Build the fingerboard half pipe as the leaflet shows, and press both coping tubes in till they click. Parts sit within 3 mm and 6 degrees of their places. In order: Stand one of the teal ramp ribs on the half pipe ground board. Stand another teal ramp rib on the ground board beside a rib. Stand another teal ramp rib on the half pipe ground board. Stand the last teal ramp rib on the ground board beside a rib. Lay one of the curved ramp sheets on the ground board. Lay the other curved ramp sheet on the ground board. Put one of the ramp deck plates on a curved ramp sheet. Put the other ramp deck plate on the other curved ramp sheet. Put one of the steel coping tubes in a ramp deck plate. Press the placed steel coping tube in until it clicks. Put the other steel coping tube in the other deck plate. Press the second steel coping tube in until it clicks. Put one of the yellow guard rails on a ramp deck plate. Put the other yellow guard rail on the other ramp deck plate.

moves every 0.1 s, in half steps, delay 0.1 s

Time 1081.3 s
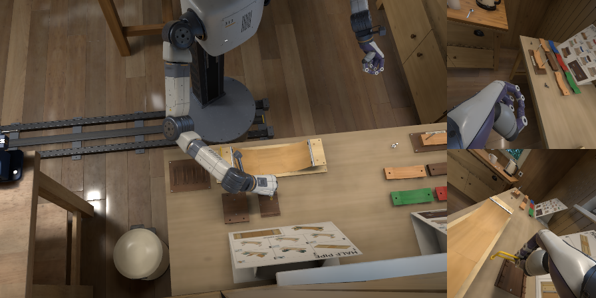C569 R553854355520598501598479507000t515541624i523549625m506549624r490542556l478541551e464831405 L656831464483562423409460488000t517459604i523450606m507456563r490457556l478458551e632783579

R595476564501504498500 Lm500501504r500501503l501501502
R595478564 Lt501495498i501505498m500501505r500502504l501502504
R595478564498502499500 Lt502486492i502513491r500501503
R594480562498502499500 Lt503480487i503517486m500500501r500500501l500500501
R595482564500502500500 Lt503484490i502513490m500500497r500499498l500499498
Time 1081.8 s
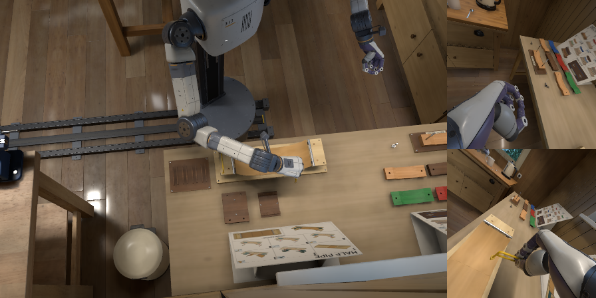C569 R576848370521598501598479505000t515541624i523549625m506549624r490542556l478541551e478832407 L656831464483562423409460488000t517459604i521450606m507456566r490458559l478460553e632783579

R594486562500504500500 Lt503489493i503510493
R594492562 Lt502494496i502506496r500499498l500499498
R585502555500504500500 Lt502499499i502501499m500499497r500499498l500499498
R571508546 Lt501502501i501498501r500499498
R550512534 Lt501502501m500499501r499500500l501500500
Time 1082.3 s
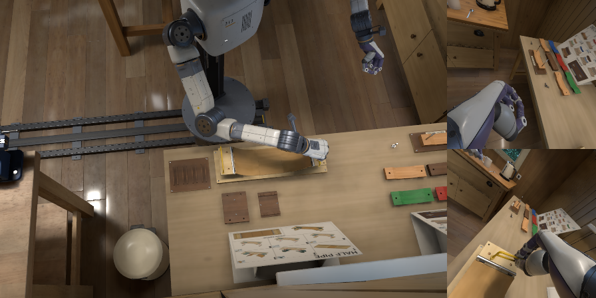C569 R600845386521598501598479502000t515541624i523549625m506549624r490542556l478541551e495830411 L656831464483562423409460488000t516459604i520449606m507456563r490457556l478458551e632783579

R530510520498502499500 Lm500501504r500501502l501501502
R514508509 Lt501496497i501504497m500501505r500502504l501501504
Lt502487492i502512491r500501503
Lt503481487i503517486m500500501r500500501l500500501
Lt503485490i502513490m500500497r500499497l500499498
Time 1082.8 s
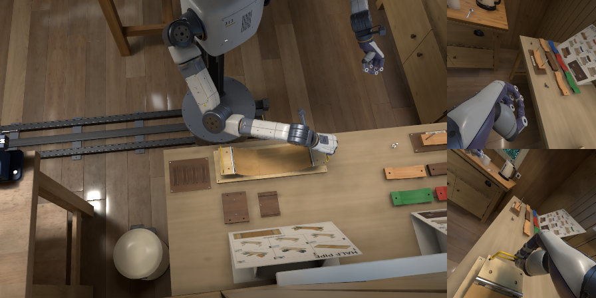C569 R608847391521598500598479501000t515541624i523549625m506549624r490542556l478541551e501830414 L656831464483562423409460488000t517459603i521449605m507456566r490458559l479459554e632783579

Lt503490494i503510494r500499497
Lt502494497i502506497l500499498
Lt501499499i501501499m500499497r500499498l500499498
Lt501503501i500498501r500499498
Lm500499501r499500500l501501500
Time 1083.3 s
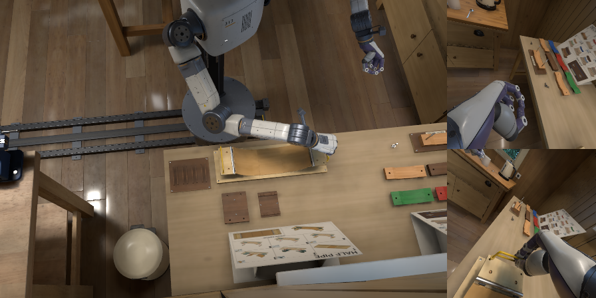C569 R608847391521598500598479501000t515541624i523549625m506549624r490542556l478541551e501830414 L656831464483562423409460488000t517459604i523450606m507456563r490457556l478458551e632783579

Lm500501504r500501503l501502502
Lt501495498i501505498m500501505r500502504l501502503
Lt502486492i502513492r500501503
R500500500500502503500 Lt503480487i503517486m500500501r500500501
R502502501499506504500 Lt502484490i502513490m500500497r500499498l500499498
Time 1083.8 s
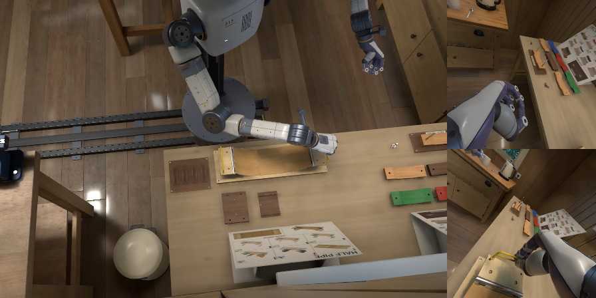C569 R608847391521598500598479501000t515541624i523549625m506549624r490542556l478541551e501830414 L656831464483562423409460488000t517460604i521450606m507456566r490459559l479460553e632783579

R503502503498510509500t501514495i500499499r500501500l500501500 Lt503489493i503510493
R502502501497512510500 Lt502494496i502505496r500499497
R502502501498512512500 Lt501499499i501501499m500499497r500499498l500499498
R500504500498512512500 Lt500502501i500498501r500499498
R502504501498510509500 Lm500499500r499500500l500500501
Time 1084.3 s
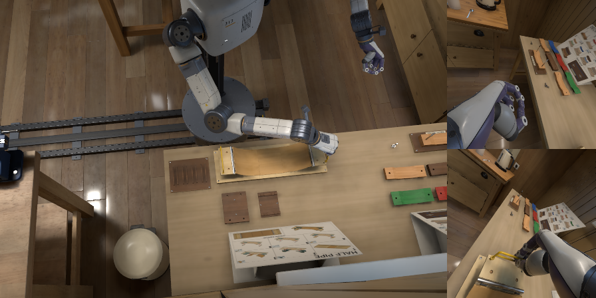C569 R608848391514599497599486493000t514541624i523549625m506549624r490543556l478542551e503829414 L656831464483562423409460488000t517459604i523450606m507456563r490457556l478458551e632783579

R503504500498506506500 Lm500501504r500501502l501501503
Lt501496497i501504497m500501505r500501504l501502504
R503502500 Lt502487492i502512491r500501503
R503504500 Lt504481487i504517486m500500501r500500501l501500500
R503506500 Lt503485490i503513490m500500497r500499497l500499498
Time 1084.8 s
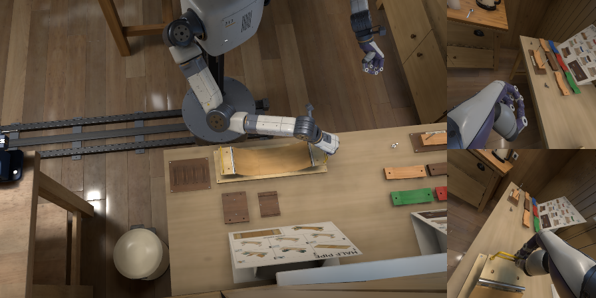C569 R608849391509599496599490489000t514541624i523549625m506549624r490543556l478542551e505828415 L656831464483562423409460488000t517459603i521449606m507456566r490458559l479460554e632783579

R501506498 Lt503490494i503510494r500499497
R501506498 Lt502494497i502506497l500499498
R500506500 Lt501499499i501501499m500499497r500499498l500499498
Lt501503501i500498501r500499498
Lm500499501r499500500l500500501
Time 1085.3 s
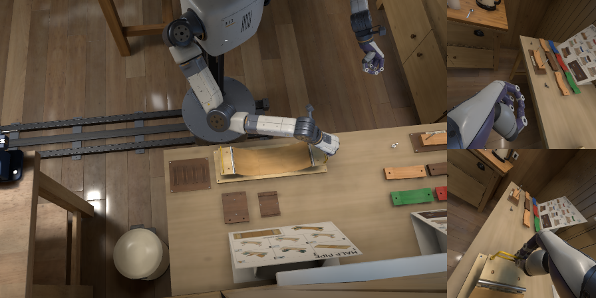C569 R609850391509599496599490489000t514541624i523549625m506549624r490543556l478542551e505828415 L656831464483562423409460488000t517459604i523450606m507456562r490457556l478458551e632783579

Lt500502501m500501504r500501503l501501502
Lt501495497i501505497m500501505r500502504l501502504
Lt502486492i502513491r500501503
Lt503480487i503517486m500500501r500500501l500500501
Lt503484490i502513490m500500497r500499497l500499498
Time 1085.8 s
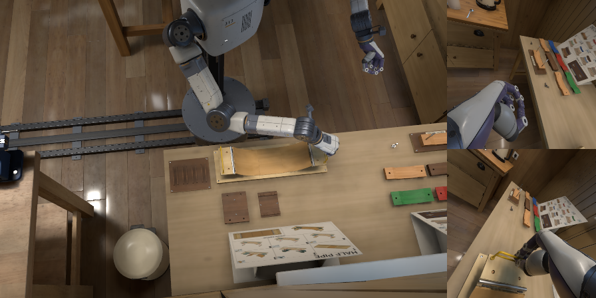C569 R609851391509599496599490489000t514541624i523549625m506549624r490543556l478542551e505828415 L656831464483562423409460488000t517460603i521450606m507456566r490458559l479460554e632783579

Lt503489494i503510494r500499497
Lt502494497i502506497l500499498
Lt501499499i501501499m500499497r500499498l500499498
R500502500 Lt500502501i500498501r500499498
R500506500 Lm500499501r499500500l501500500
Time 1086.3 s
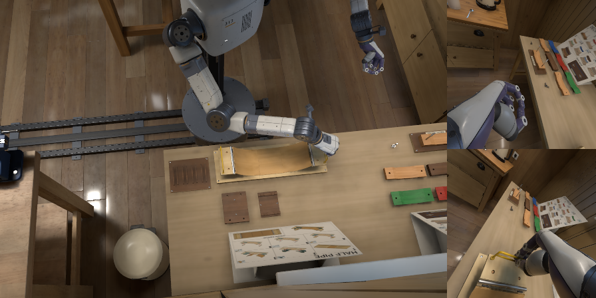C569 R609851391509599495599490489000t514541624i523549625m506549624r490543556l478542551e505828415 L656831464483562423409460488000t517459604i523450606m507456562r490457556l478458551e632783579

R500510500 Lm500501504r500501503l501501502
R500512500 Lt501496497i501504497m500501505r500501504l501501503
R500510500 Lt503487492i503512491r500501503
R500508500t502513496 Lt504481487i504517486m500500501r500500501
Rt501506498i500499500m500498499 Lt503485490i503514490m500500497r500499497l500499498
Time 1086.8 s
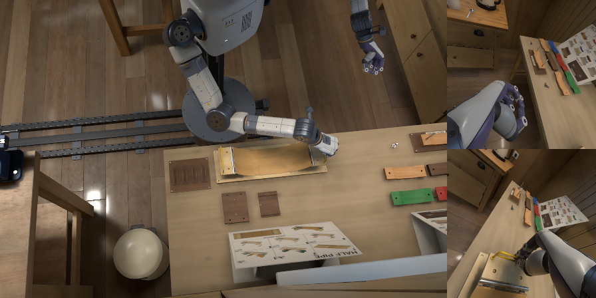C569 R609853391509599495599490489000t514541624i523549625m506549624r490543556l478542551e504829415 L656831464483562423409460488000t517459603i521449606m507456566r490458559l479459553e632783579

Rt500499500i500501500m500501500 Lt502489494i503510494r500499497
R500504500t500497500i500503501m500503500 Lt502494497i502506497
Rt500496500i500506501m500505500 Lt501499499i501501499m500499497r500499498l500499498
Rt500491500i501515501m500513501r500499502l500499501 Lt501503501i500498501r500499498
Rt501490500i500513500m500515502r500500504l501498505 Lm500499501r499500500l500500501
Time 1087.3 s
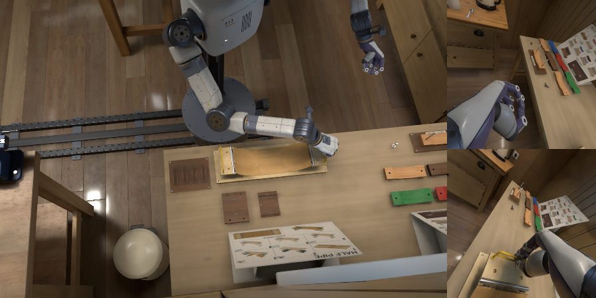C569 R609853391509599495599490489000t514538624i523551626m506550623r490543556l478542551e504829416 L656831464483562423409460488000t517459604i523450606m507456562r490457556l478458551e632783579

Rt501494500i500511500m500510501r500499505l500499503 Lt500502501m500501504r500501503l501502503
Rt501499500i500503499m501503501r500499503l501498506 Lt501495497i501505497m500501505r500502504l501502504
Rt500501500r500497504 Lt502486492i502513491r500501503
R500498500r500498504 Lt503480487i503517486m500500501r500500501l501500500
R500494500m500499500l500500502 Lt503484490i502513490m500500497r500499497l500499498
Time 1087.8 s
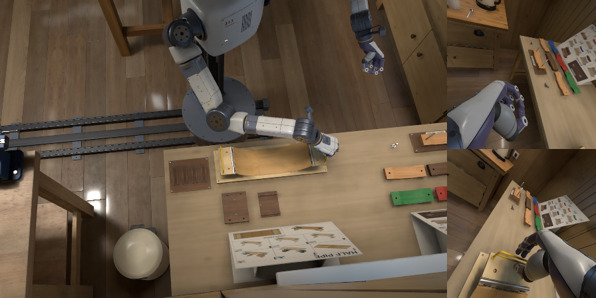C569 R609853391509599496599490489018t515530624i523563626m506564625r490541562l479539557e504829416 L656831464483562423409460488000t517460604i521450606m507456566r490458559l478459553e632783579

R499488502r500500502 Lt503489493i503510493r500499497
R496478502501500498500r500500502 Lt502494496i502506496l500499498
R492470506499500494500t500492500i500508500m500508500 Lt501499499i501501499m500499497r500499498l500499498
R486460517499500489500t500484500i500517500m500517500 Lt501502501i501498501r500499498
R477454531499500479500t500485500e455524494 Lt501502501m500499501r499500500l500500501
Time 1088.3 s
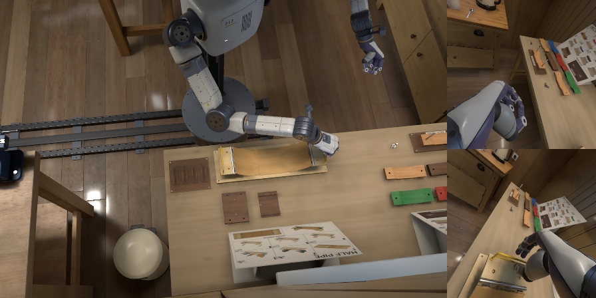C569 R608849391511599496599489489020t515529625i524564625m506564625r490540566l478539559e504829415 L656831464483562423409460488000t516459604i520449606m507456562r490457556l478458551e632783579

R466446547497500466500e423528483 Lm500501504r500501503l501501502
R456446562497500456500e405540492 Lt501496497i501504497m500501505r500502504l501502504
R450446576497498451500e406558516 Lt502487492i502512491r500501503
R449446580498498446500e414570541 Lt503481487i503517486m500500501r500500501l500500501
R451446581496498445500 Lt503485490i503514490m500500497r500499497l500499498
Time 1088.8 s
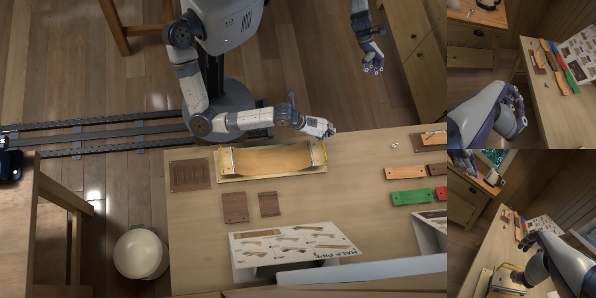C569 R600836404540591493591459490050t515515625i524579625m507580625r490540566l478539559e486838414 L656831464483562423409460488000t517459603i521449605m507456566r490458559l479460554e632783579

R452448577497498448500 Lt503490494i503510494r500499497
R458456566497500453500 Lt502494497i502506497l500499498
R466466550498500465500 Lt501499499i501501499m500499497r500499498l500499498
R480478533499500476500 Lt500503501i500498501r500499498
R490488518499498486500 Lm500499501r499500500l501500500
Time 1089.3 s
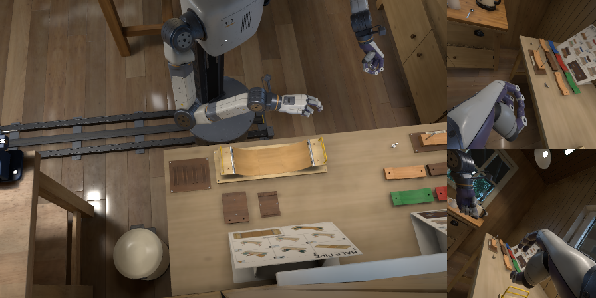C569 R590823422574567491566426492050t515514625i524579625m507580625r490540566l478539559e469853429 L656831464483562423409460488000t517459604i523450606m507456562r490457556l478458551e632783579

R496496507499500492500 Lm500500504r500501503l501501502
R499500502500500497500 Lt501495498i501505498m500501505r500501504l501502504
Lt502486492i502513491r500501503
Lt504480487i503517486m500500501r500500501l500500501
Lt503484490i502513490m500500497r500499497l500499498
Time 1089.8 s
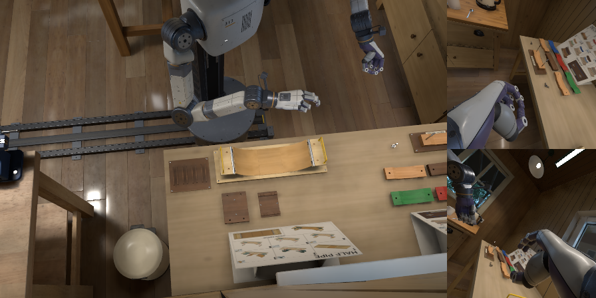C569 R589821424578561490561421493050t515514625i524579625m507580625r490540566l478539559e467855432 L656831464483562423409460488000t517460604i521450606m507456566r490458559l479460554e632783579

Lt503489493i503510493r500499497
R500500500 Lt502494496i502505496m500500497l500499498
Lt502499499i502501499m500499497r500499498l500499498
Lt501502501i500498501r500499498
Lm500500501r499500500l501500500
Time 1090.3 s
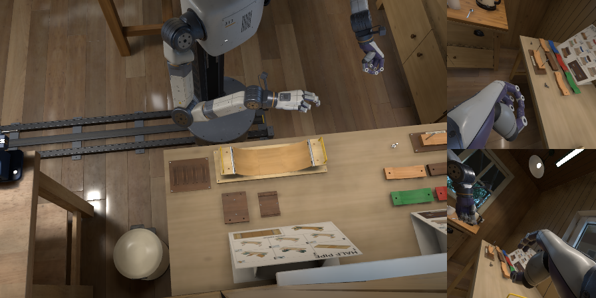C569 R589821424578562491561421493050t515514625i524579625m507580625r490540566l478539559e467855432 L656831464483562423409460488000t517459604i523450606m507455562r490457556l478458551e632783579

Lt500502501m500501504r500501503l501501502
Lm499501505r500502504l501502503
Lt500499500i500501500m499501504l501501503
Lr500501502
Lt501498500i500502500m500500502
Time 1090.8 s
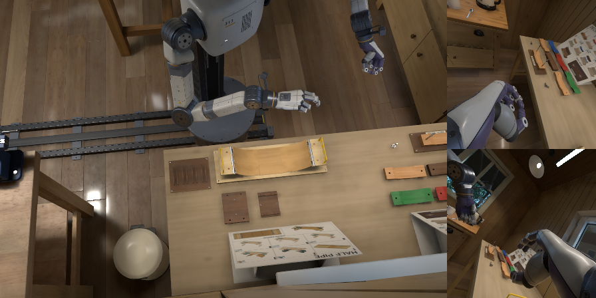C569 R589821424578562491561421493050t515514625i524579625m507580625r490540566l478539559e467855432 L656831464483562423409460488000t517461605i520448607m506456566r490458559l479460553e632783579

Lr500500501l500500501
hold
hold
Lt500498500
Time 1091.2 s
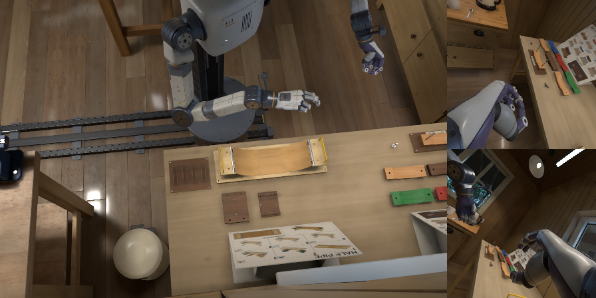C569 R589821424578562491561421493050t515514625i524579625m507580625r490540566l478539559e467855432 L656831464483562423409460488000t517460605i520448608m506456568r490459560l479459554e632783579

Li500502499
done
